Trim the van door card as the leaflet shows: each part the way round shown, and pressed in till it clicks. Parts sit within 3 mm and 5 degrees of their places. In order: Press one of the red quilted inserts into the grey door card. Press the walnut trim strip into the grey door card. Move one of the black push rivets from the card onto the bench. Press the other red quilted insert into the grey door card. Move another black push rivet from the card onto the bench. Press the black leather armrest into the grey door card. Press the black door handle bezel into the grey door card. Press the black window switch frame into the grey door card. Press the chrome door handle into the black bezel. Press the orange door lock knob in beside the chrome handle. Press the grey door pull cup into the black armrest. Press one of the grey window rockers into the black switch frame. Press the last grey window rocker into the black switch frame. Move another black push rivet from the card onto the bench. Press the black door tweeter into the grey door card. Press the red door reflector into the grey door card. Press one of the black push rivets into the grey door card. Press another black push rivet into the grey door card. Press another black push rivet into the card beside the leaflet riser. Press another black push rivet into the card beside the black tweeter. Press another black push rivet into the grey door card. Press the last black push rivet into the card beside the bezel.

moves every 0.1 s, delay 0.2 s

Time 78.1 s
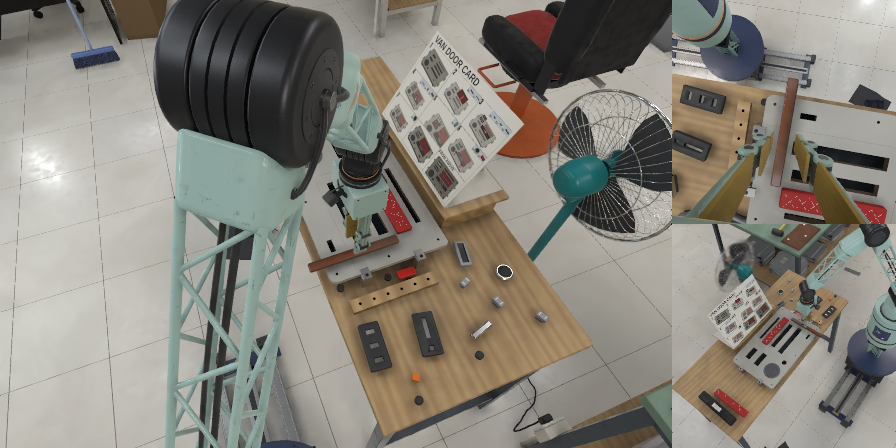C556 R520730389500600499462501592042e492557316

R500502500
hold
hold
R499511500
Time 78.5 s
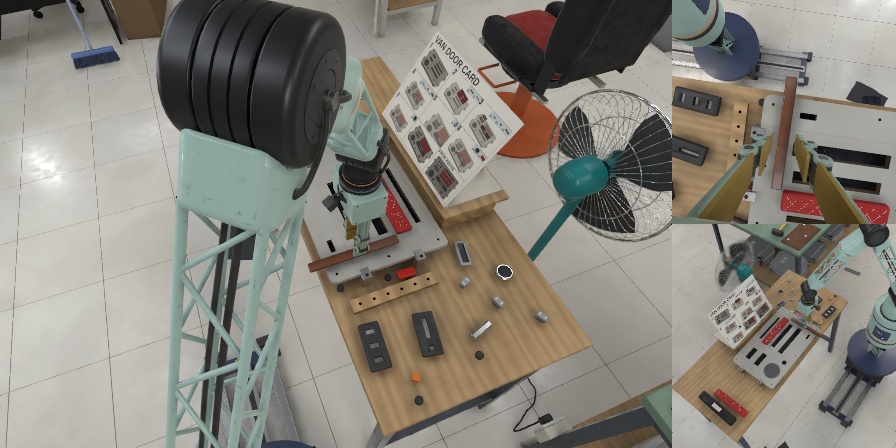C556 R520732389500600500462500593042e492558316

R499520499
R499521500
R499514499
R500510500
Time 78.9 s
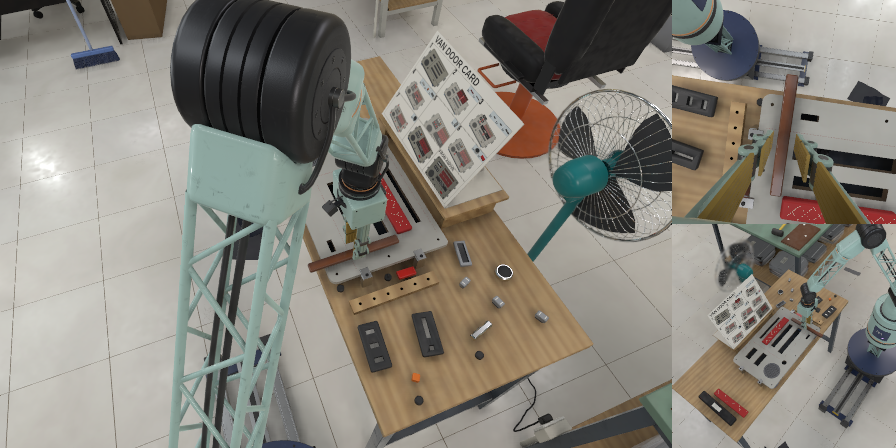C556 R520738388500600499462501593042e494561321

R500507500
R500504499
hold
hold
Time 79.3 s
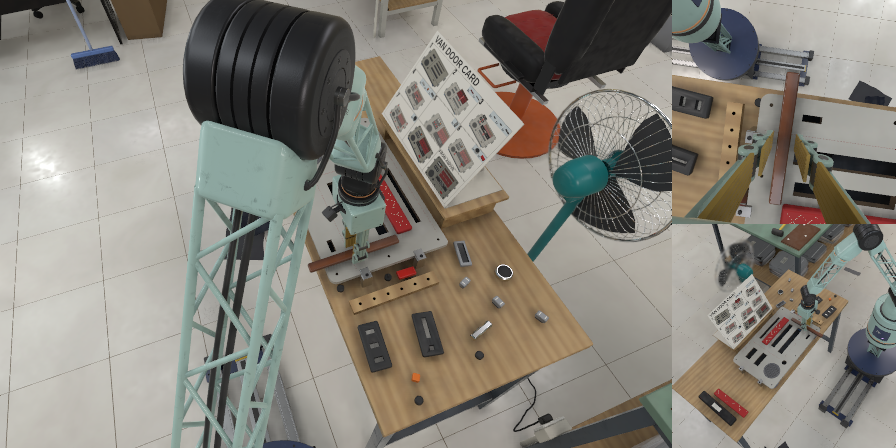C556 R519741388500600500462500593042e495562323

R500500501
R500500501500500500471
hold
hold
hold
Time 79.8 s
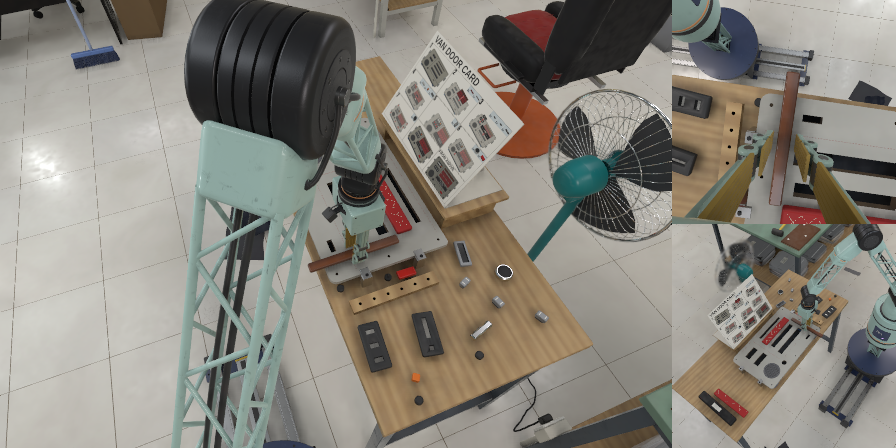C556 R520742388500600500462500593042e495562323

hold
hold
hold
hold
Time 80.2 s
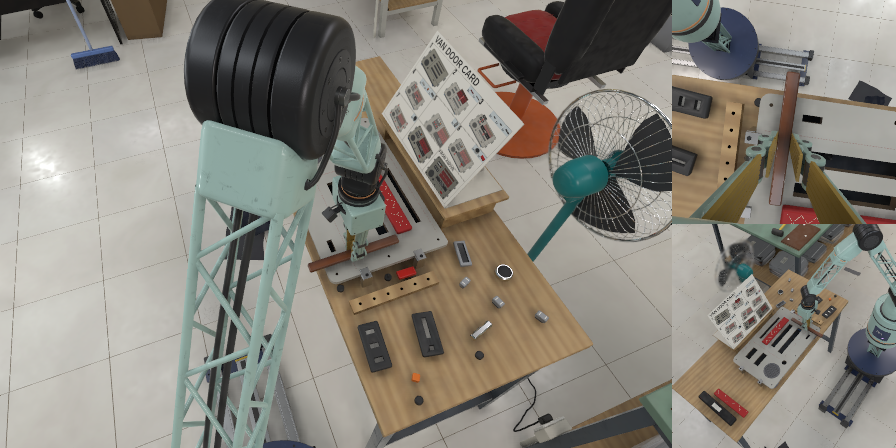C556 R520741388500600500462500593025e495562323

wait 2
R500488500
R502475502500501500500
R510471513500509500500
R519478527500518501500
R523487535499524501500
R524494536500527500500
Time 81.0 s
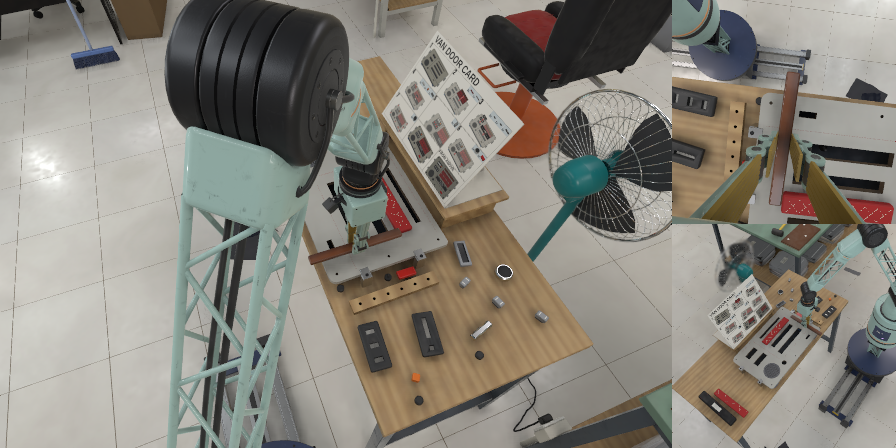C556 R522732392501600501471499596025e494560319

R523500534501529499500
R522501531501529499500
R521501531501529499500
R521501531501529499500
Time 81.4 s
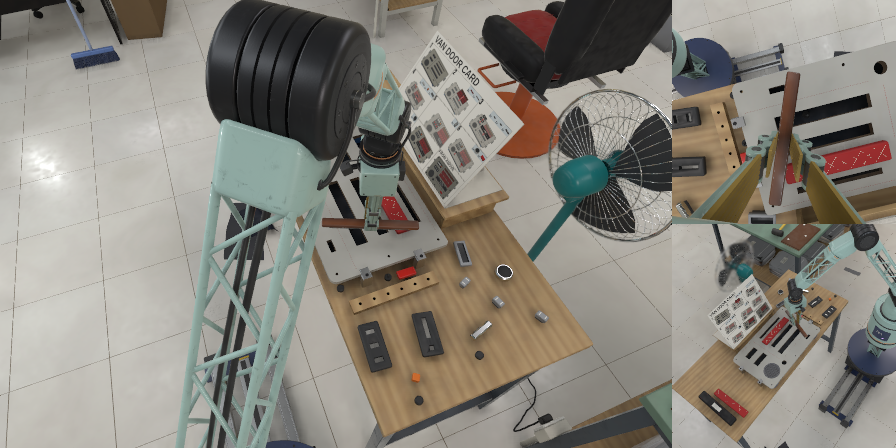C556 R532729407499600499512501599025e500567328

R520501530501529499500
R520501530502529498500
R521501531502529498500
R521501532501529499500
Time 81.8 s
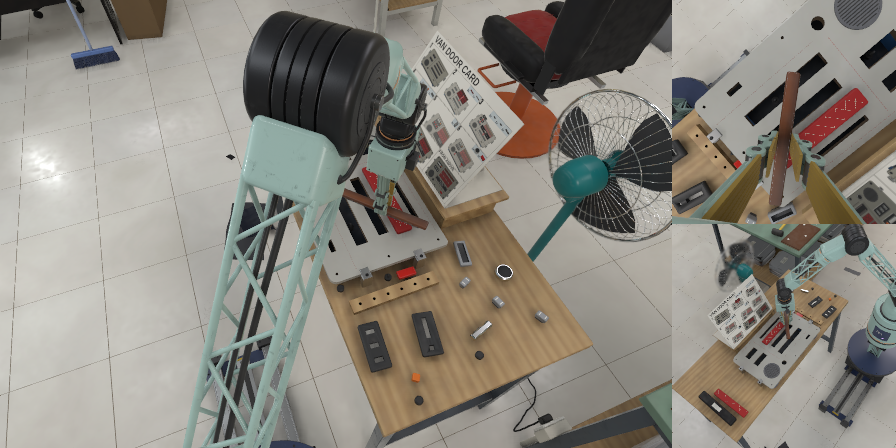C556 R541729421499600499554502584025e505574336

R523503535501529499500
R524506536501527499500
R520514529502520499500
R515522521502512499500
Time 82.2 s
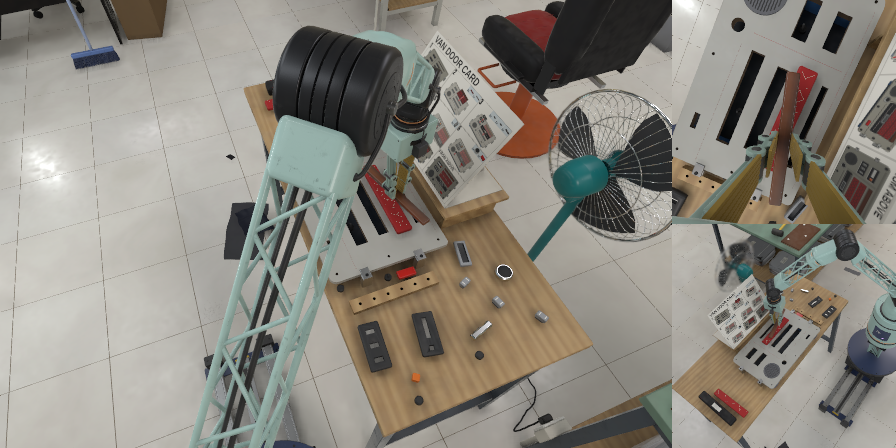C556 R551730435499600498585501552025e511585346

R508523511503506499500
R502518503502502499500
R500509499
R499503499
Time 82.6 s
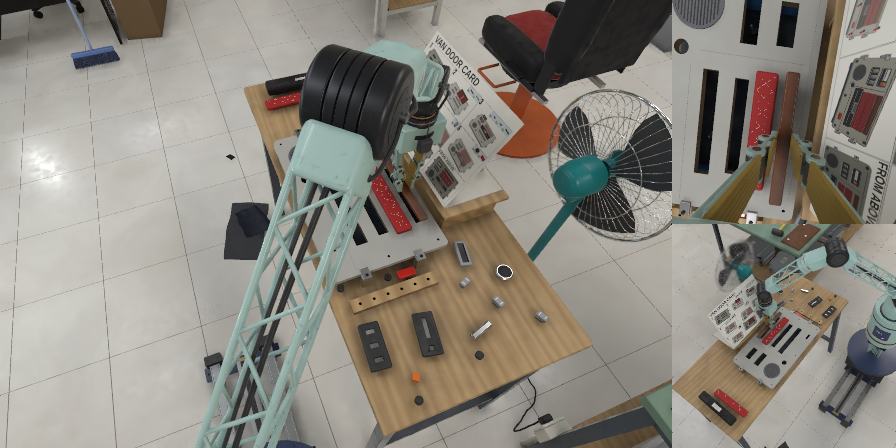C556 R556738443499600499593501537025e515593352

hold
hold
hold
R500502500
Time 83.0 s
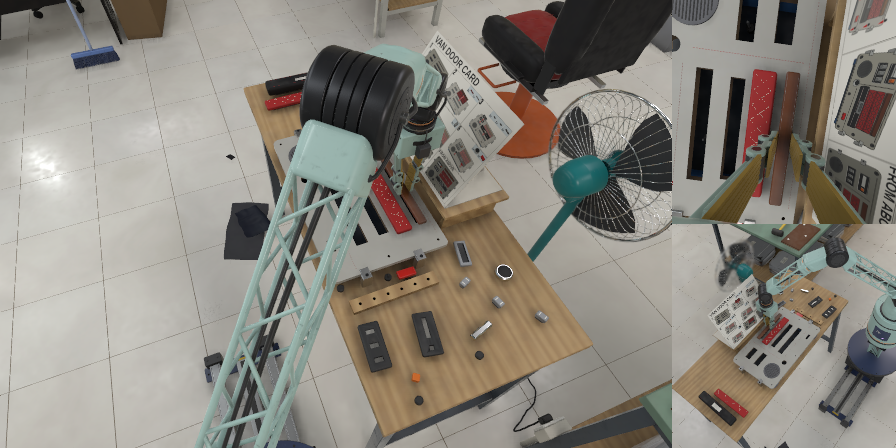C556 R556740443500600500593500537025e514592352

R500504500500499500500
R500505500
R500504500
R500504500
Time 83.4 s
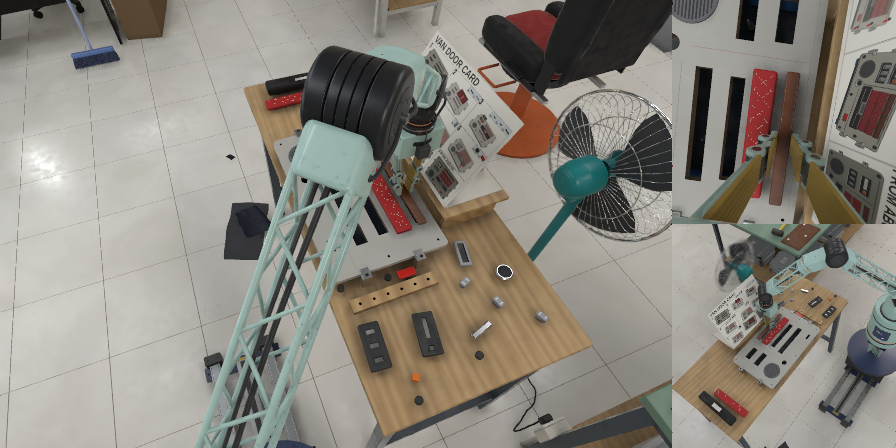C556 R556741443500600500592500538025e515593352

R500504500
hold
hold
hold
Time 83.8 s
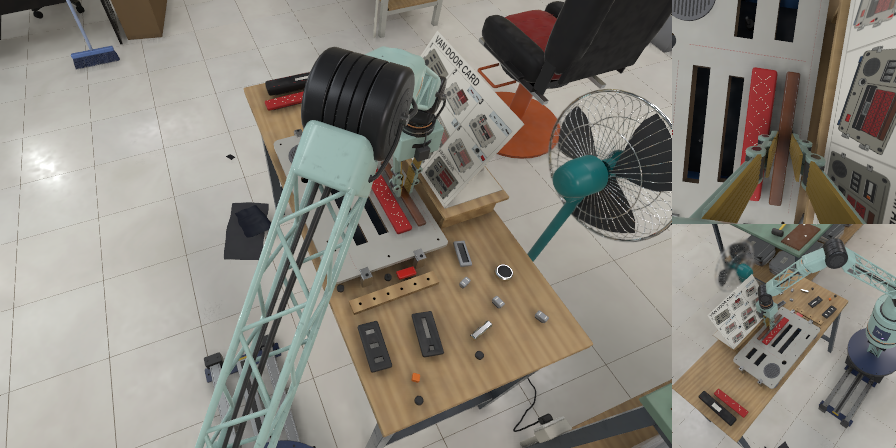C556 R556742443500600500593500538025e515594353

R500500500500500500514
R500500500500500500506
hold
hold
R500499500
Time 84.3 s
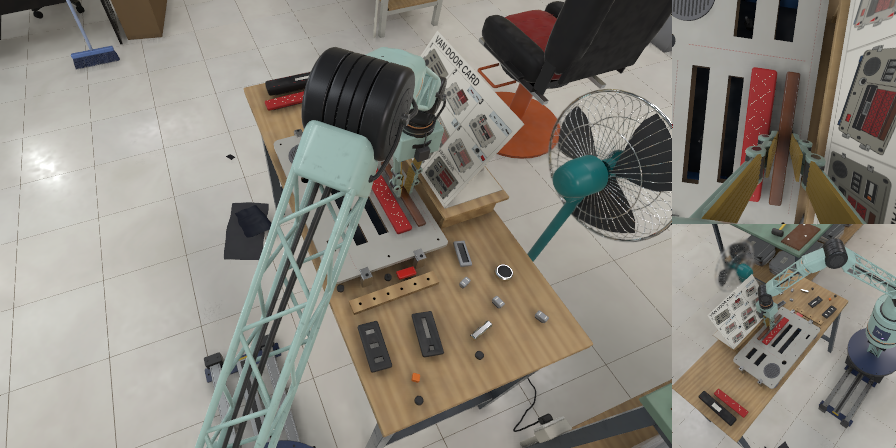C556 R556742443500600500593500538031e515594353

R500496500
R500493500500500500469
R500494500
hold
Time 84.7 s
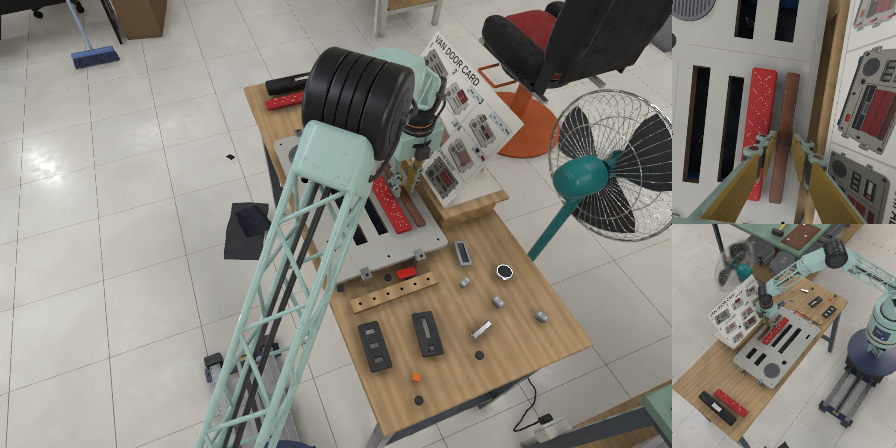C556 R556741443500600500593500538028e515593352

R500500500
hold
R500504500
R500507500
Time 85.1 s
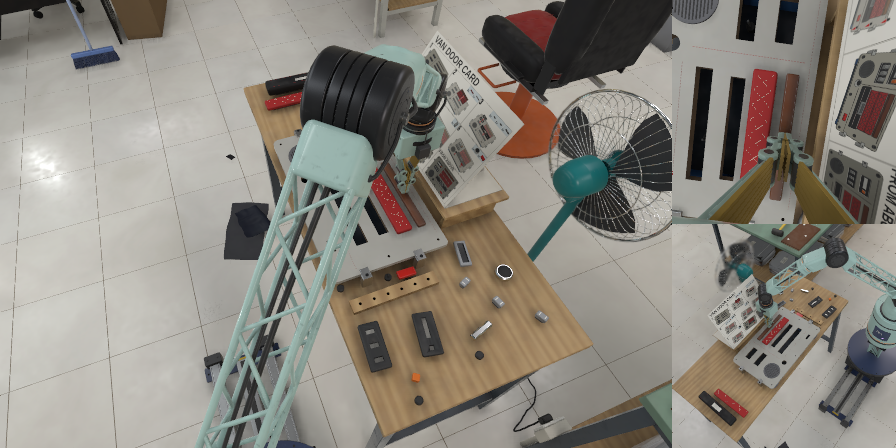C556 R556740443500600500593500538000e515593352

R500508500
R500505500
R500503500
hold
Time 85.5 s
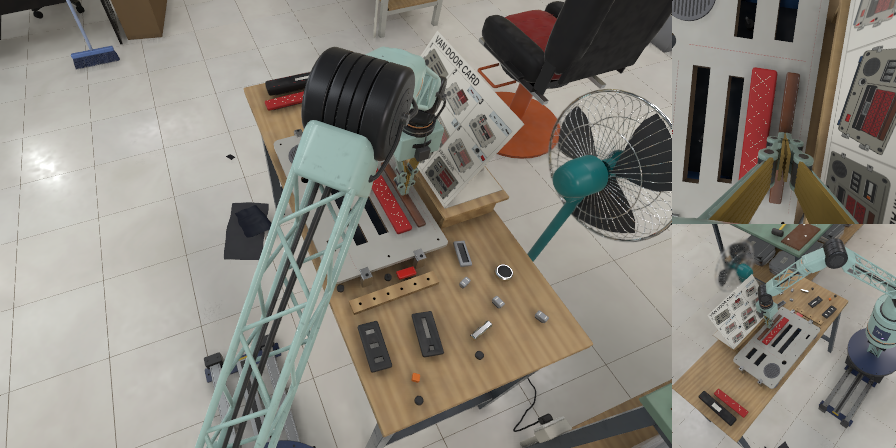C556 R556742443500600500593500538000e515594353

hold
R496492497500497500500
R490483494500493500538
R482480488500485500500
R477488485500476500500
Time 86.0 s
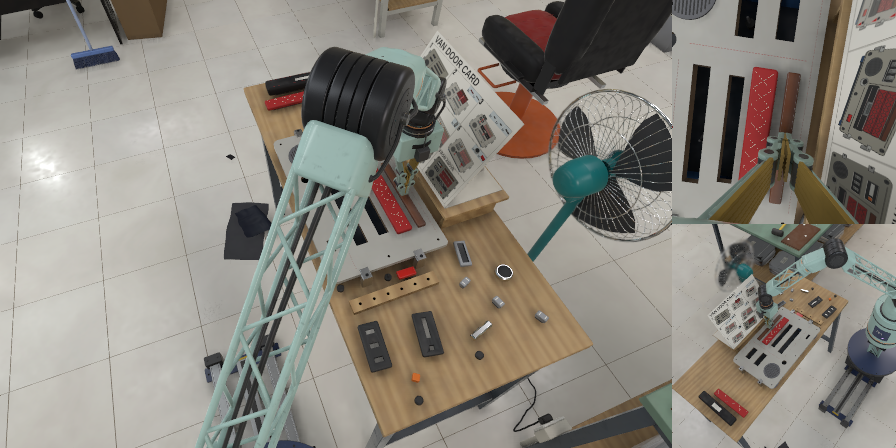C556 R555741442500600500591500541000e513591351

R475494484499471500500
R475496485499470500500
R477499486499470500500
R479499485499471501500
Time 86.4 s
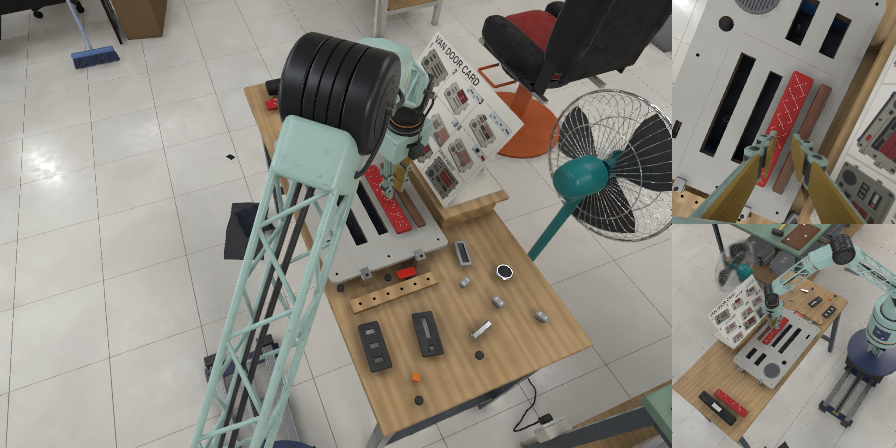C556 R545736436501600501570499571043e507582345

R479500486499471501500
R478499486499471501500
R477500486499471501500
R478501486499471501500
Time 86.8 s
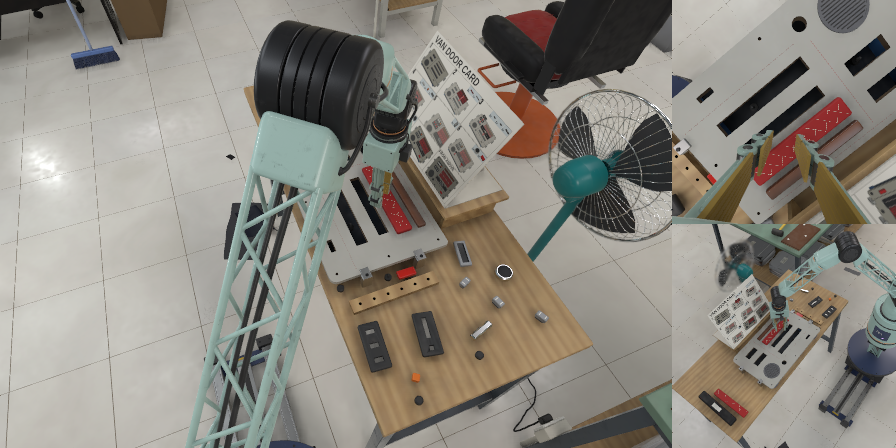C556 R534735428501600501526499596044e501577341

R477501485499471501500
R476503485499471500500
R477507485499474500500
R479509486499479501500
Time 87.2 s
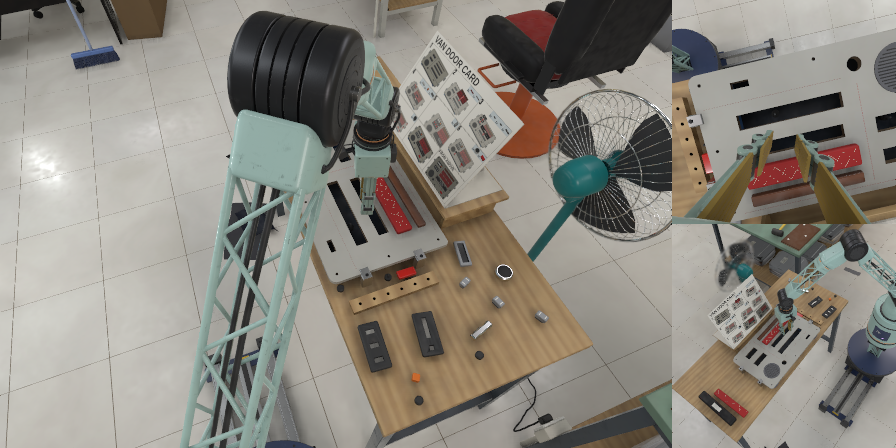C556 R525736423501600501487499599044e496573338

R487513491499488501500
R494515496
R498510499
hold
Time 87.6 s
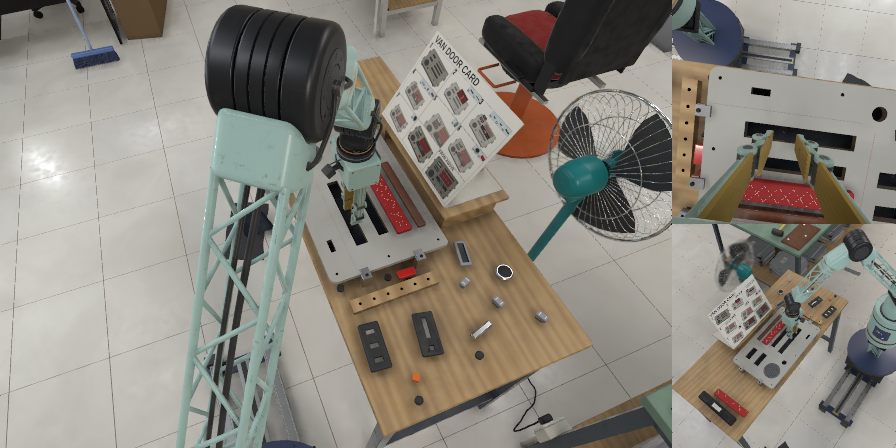C556 R518741418501600500462500592044e493573338

R500499500
hold
hold
hold
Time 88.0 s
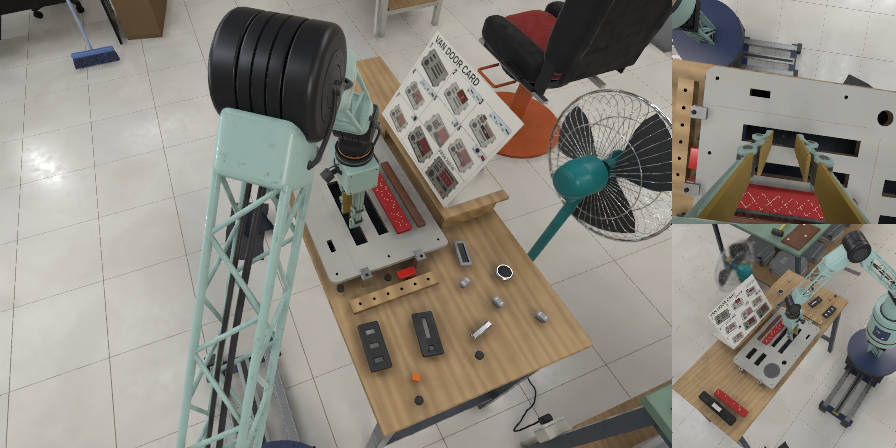C556 R518743418500600500462500593044e493573339

R500501500
R500503500
R500505500500501501500
R500505500
R500505500500500500500
